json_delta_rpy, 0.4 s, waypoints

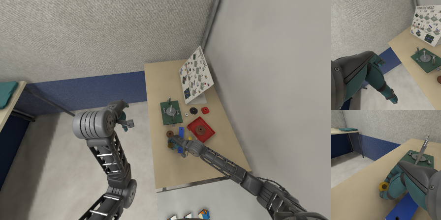R 352 -66 16, -15 46 -88, 95 32 1, 18, tips 15 24 125, 15 69 126, 7 44 74, -10 41 66. L 451 140 380, 0 0 -100, -100 0 0, 96, tips 15 12 123, 21 -106 124, 4 -106 125, -13 -107 122. Base. Head -9 63. Camera 223 -9 847, 45 -7 -89, -15 -99 0

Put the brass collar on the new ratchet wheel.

{"right": {"position": {"x": -0.4, "y": -0.1, "z": 10.5}, "grip": 0.01, "thumb": {"thumb_x": 1.0, "thumb_y": 18.0, "thumb_z": -5.0}, "index": {"index_x": 2.5, "index_y": -17.2, "index_z": -5.4}, "middle": {"middle_x": 0.0, "middle_y": 0.1, "middle_z": -4.6}, "ring": {"ring_x": 0.0, "ring_y": 0.1, "ring_z": -4.6}}, "left": {"position": {"x": -0.2, "y": -0.3, "z": -0.1}}, "head": {"pan": 0.0, "tilt": -0.1}}
